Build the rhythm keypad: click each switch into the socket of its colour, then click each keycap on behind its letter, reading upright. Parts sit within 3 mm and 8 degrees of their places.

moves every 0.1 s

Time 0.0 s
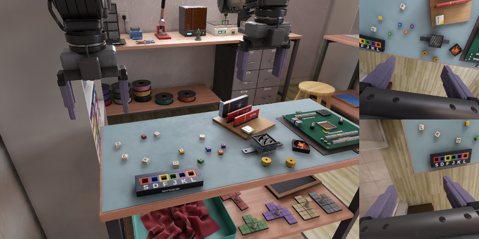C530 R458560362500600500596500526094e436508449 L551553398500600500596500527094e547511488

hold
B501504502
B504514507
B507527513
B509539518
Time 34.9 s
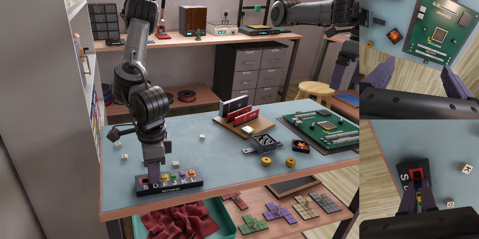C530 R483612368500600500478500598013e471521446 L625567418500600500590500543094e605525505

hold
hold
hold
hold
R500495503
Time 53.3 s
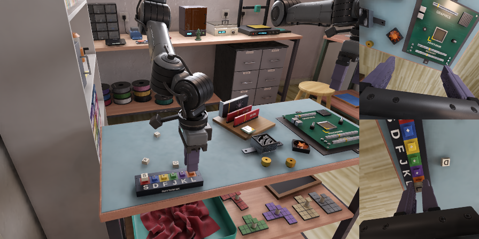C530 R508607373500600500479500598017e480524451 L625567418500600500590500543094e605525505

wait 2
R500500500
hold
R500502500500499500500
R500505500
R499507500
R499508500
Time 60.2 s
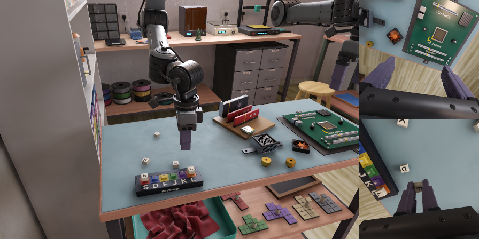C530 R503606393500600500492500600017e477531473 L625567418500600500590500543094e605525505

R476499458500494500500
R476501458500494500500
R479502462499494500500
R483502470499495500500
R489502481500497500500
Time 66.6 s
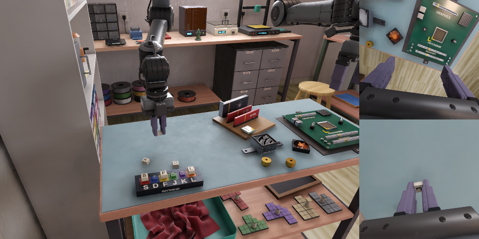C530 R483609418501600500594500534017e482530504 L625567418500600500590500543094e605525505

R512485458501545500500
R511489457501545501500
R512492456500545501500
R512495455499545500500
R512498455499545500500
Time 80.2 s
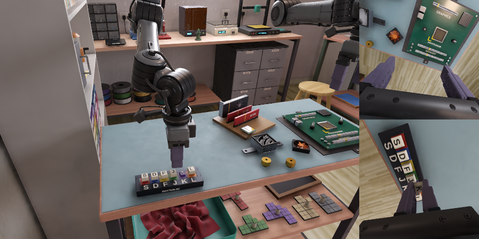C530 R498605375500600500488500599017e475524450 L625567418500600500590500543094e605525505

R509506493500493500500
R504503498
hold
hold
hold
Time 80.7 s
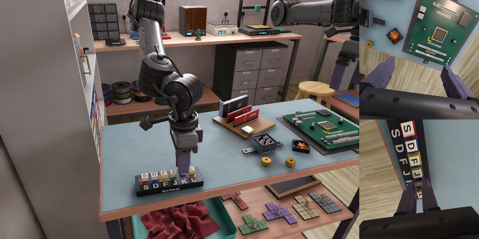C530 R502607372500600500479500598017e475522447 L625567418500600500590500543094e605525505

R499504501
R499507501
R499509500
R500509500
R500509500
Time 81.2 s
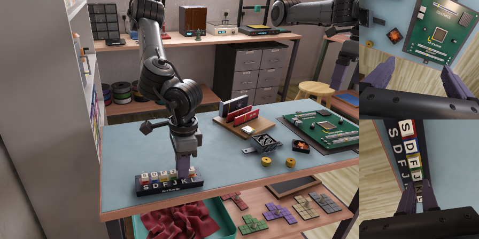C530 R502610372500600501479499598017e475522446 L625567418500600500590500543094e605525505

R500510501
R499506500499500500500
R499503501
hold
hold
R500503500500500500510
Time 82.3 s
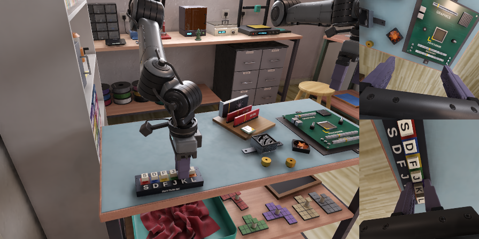C530 R502611372500600500479500598023e475522446 L625567418500600500590500543094e605525505

R500485500
R500489500
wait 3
R500500500500500500477
hold
hold
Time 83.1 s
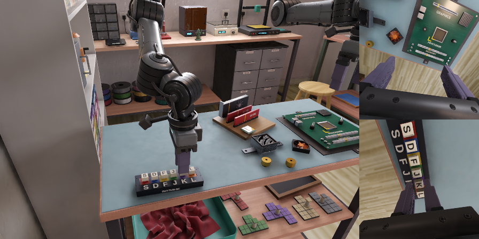C530 R502606372500600500479500598023e475522447 L625567418500600500590500543094e605525505

hold
hold
hold
R499500499
R491498498
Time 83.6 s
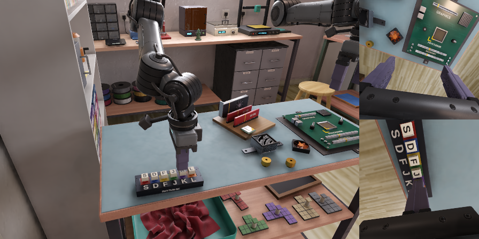C530 R502606372500600500479500598000e475522447 L625567418500600500590500543094e605525505

R481496496
R470496493e490498499
R463497491
R462500492
R467502492
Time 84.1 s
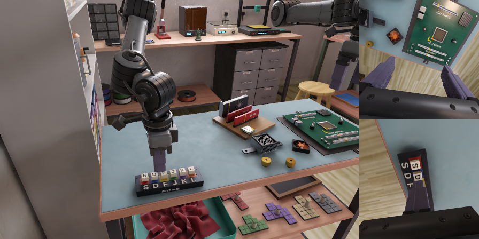C530 R485605368500600500479500598000e469520446 L625567418500600500590500543094e605525505

R476504494
R484504496
R492506499
R497507500
R500508500
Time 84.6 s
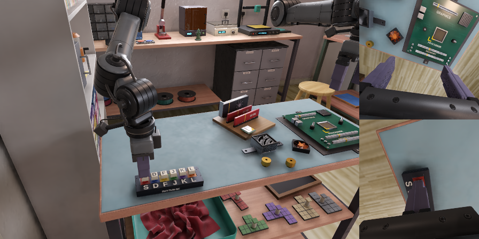C530 R477608367500600500479500598000e465518443 L625567418500600500590500543094e605525505

R500508500
R500511500
R501513500
R501505500
R501498500
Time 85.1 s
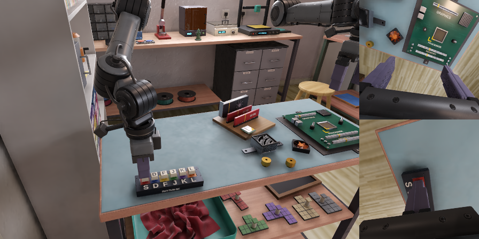C530 R477608367500600501479499598000e466518442 L625567418500600500590500543094e605525505

R501496500
hold
hold
hold
R500490500500500500540
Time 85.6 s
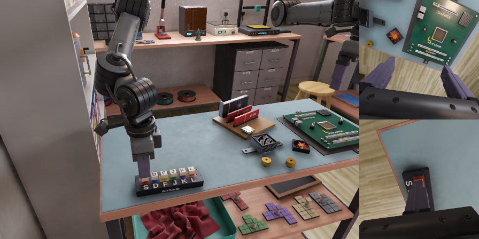C530 R478607367500600500479500598000e465518443 L625567418500600500590500543094e605525505

R499478500
R495469499
R490464497e506502501
R486466496
R486473496e509499495
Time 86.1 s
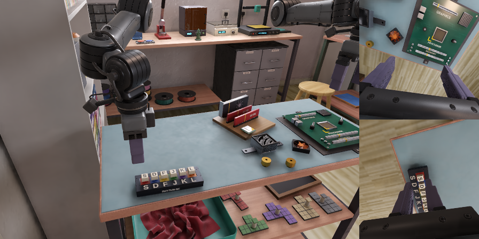C530 R473591366500600500479500598035e467519444 L625567418500600500590500543094e605525505

R489482497e510500496
R494490498e508501498
hold
R500499500
hold
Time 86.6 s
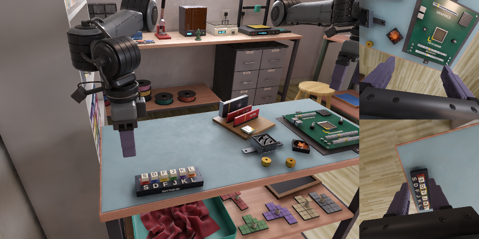C530 R470585365500600500479500598040e470519443 L625567418500600500590500543094e605525505

hold
hold
hold
hold
hold
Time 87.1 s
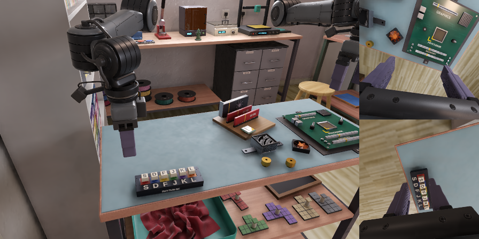C530 R470585365500600500479500598040e470519443 L625567418500600500590500543094e605525505

hold
hold
hold
hold
hold
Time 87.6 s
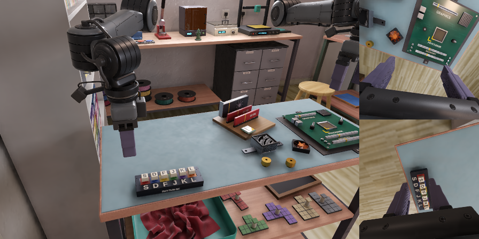C530 R470585365500600500479500598040e470519443 L625567418500600500590500543094e605525505

done
